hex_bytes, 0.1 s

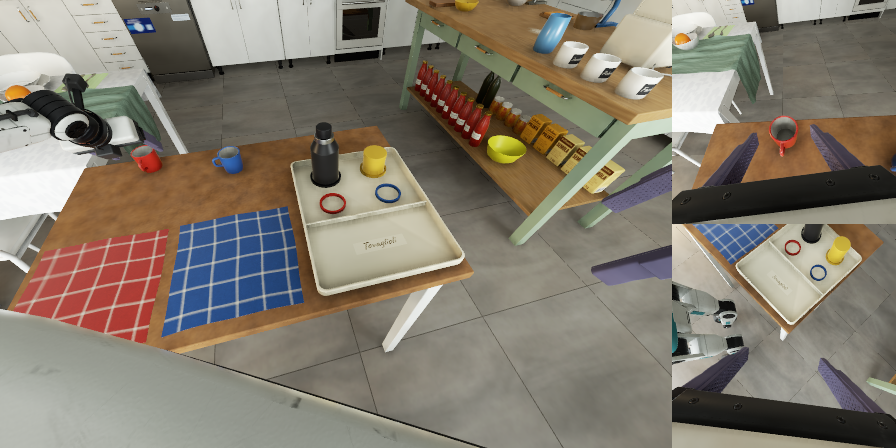R 352 258 188, -24 95 18, 61 0 79, 128. L -529 406 571, -25 72 65, 93 0 36, 95. Base. Head 14 52. Camera 484, 0 78 62, 100 0 0

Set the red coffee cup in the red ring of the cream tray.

8008008008008008000108018038AB80080080041B800800800800800
